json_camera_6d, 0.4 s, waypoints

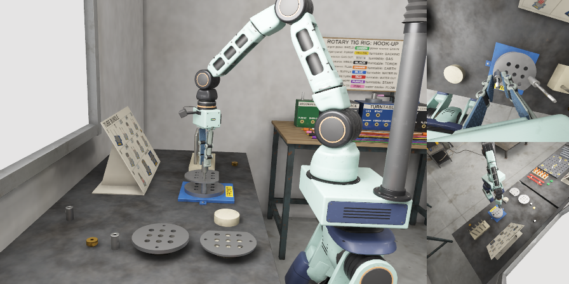R -29 63 1299, -3 97 23, -48 -22 85, 21. Base. Camera 1360, 4 -97 -23
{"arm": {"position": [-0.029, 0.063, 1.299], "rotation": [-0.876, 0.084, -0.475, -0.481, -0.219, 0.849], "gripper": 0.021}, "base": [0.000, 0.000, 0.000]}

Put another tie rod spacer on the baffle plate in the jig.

{"arm": {"position": [-0.029, 0.091, 1.306], "rotation": [-0.877, 0.084, -0.474, -0.480, -0.221, 0.849], "gripper": 0.000}, "base": [0.000, 0.000, 0.000]}
